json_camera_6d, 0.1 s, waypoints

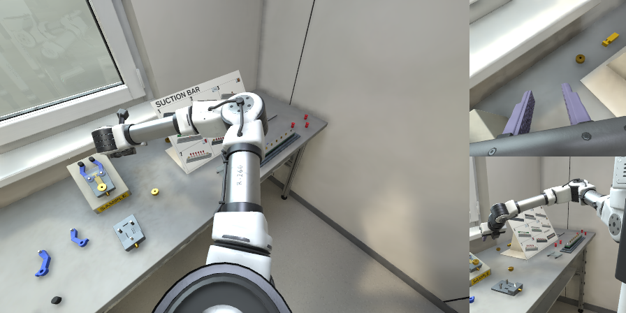R -373 -54 706, -21 -6 98, 96 -20 19, 41. Base. Head -9 46. Camera 597, 0 -70 -72
{"arm": {"position": [-0.373, -0.054, 0.706], "rotation": [-0.184, -0.978, -0.097, 0.961, -0.200, 0.193], "gripper": 0.041}, "base": [0.000, 0.000, 0.000], "head": [-0.159, 0.799]}

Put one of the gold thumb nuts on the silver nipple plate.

{"arm": {"position": [-0.355, -0.077, 0.759], "rotation": [0.004, -0.989, -0.149, 1.000, 0.006, -0.008], "gripper": 0.041}, "base": [0.000, 0.000, 0.000], "head": [-0.144, 0.800]}
